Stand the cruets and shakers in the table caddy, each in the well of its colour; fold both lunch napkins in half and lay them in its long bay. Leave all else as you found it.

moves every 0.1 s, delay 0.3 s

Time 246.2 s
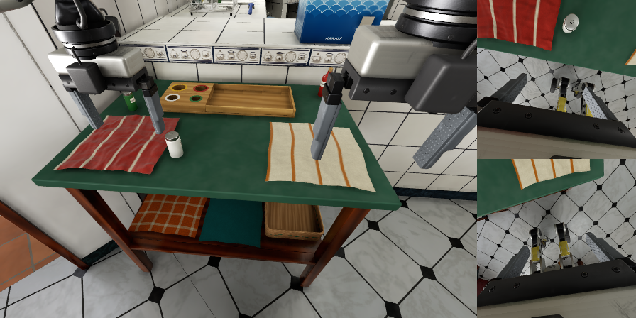C544 R536540295500600500599500487110e603497271 L448552329500600500599500487110e389509289 E507544

hold
L501500500
L504501499499498498500
L508501497498496495500
L514501494498494491500
L520501492496491488500e497501497
L525500490494488485500e497502497
L530497489492486482500e495504496
L534493487489483479500e495505496
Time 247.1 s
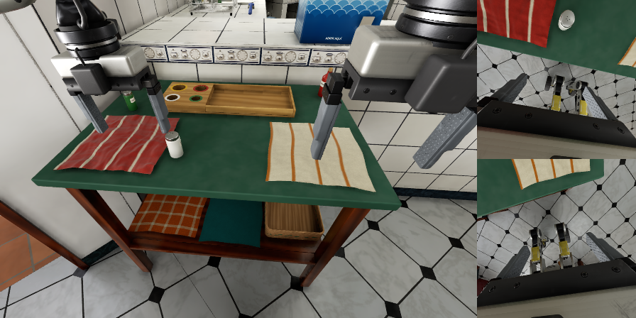C544 R536540295500600500599500487110e603497271 L453553327510599497599490495110e388510288 E507544

L537487487485479477500e494506495
L539481487481476475500e493507494
L540474489477474473500e493506493
L538466493473472472500
L534460499468470472500
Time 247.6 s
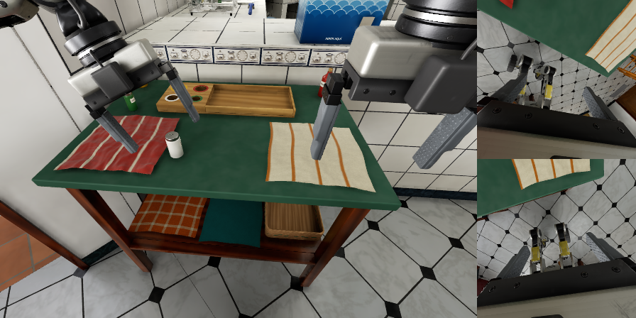C544 R536540295500600500599500487110e603497271 L471549320549586487584457533110e386513286 E507544

L528455505462469471500
L520451514457469471500e492508491
L511449523454469470500e493504490
L501450531451470469500
L490454538448472468500
